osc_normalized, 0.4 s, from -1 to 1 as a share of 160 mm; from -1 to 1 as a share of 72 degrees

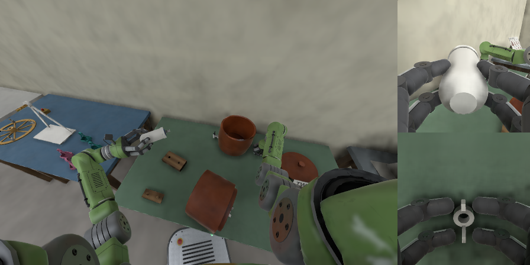R 500 -515 4, 0 0 -100, 45 89 0, 17, tips 18 -16 131, 18 16 131, -18 16 131, -18 -17 130. L 503 146 329, 22 -97 8, -97 -22 3, 26, tips 18 21 145, 18 -22 145, -18 -22 145, -18 21 145. Base. Head -10 50. Camera 110 -14 798, 63 -11 -77, -17 -98 0

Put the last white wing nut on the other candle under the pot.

[0.000, 0.000, 0.000, 0.000, 0.000, 0.000, 0.91, 0.000, 0.037, 0.004, 0.000, -0.036, 0.001, 0.000, -0.035, 0.003, 0.000, 0.026, 0.006, 0.000, 0.000, 0.000, 0.000, 0.000, 0.000, 0.83, 0.000, 0.000, 0.000, 0.000, 0.000, 0.000, 0.000, 0.000, -0.006, 0.000, 0.000, 0.000, 0.000, 0.000, 0.000, 0.000, 0.000]
